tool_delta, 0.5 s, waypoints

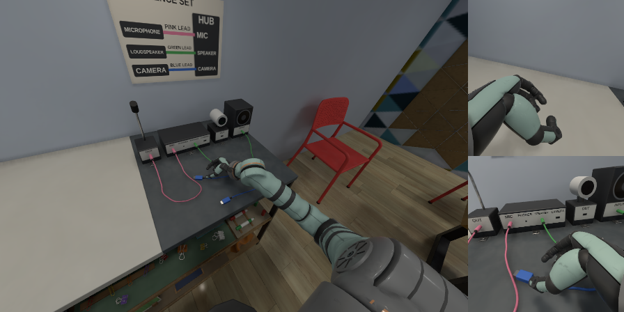R -49 451 409, -74 67 -5, -6 0 100, 18, tips 13 18 105, 13 60 105, 5 36 62. L -507 321 32, 37 58 73, 89 1 -46, 13, tips 14 -21 90, 14 -58 92, 5 -37 62. Base. Head -34 32. Camera 492, 7 66 75, 99 -11 0

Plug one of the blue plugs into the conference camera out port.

R502499511499501500501t500499500i500500500 L499500499500500500501i500500500m500500499 B500501500 E501500
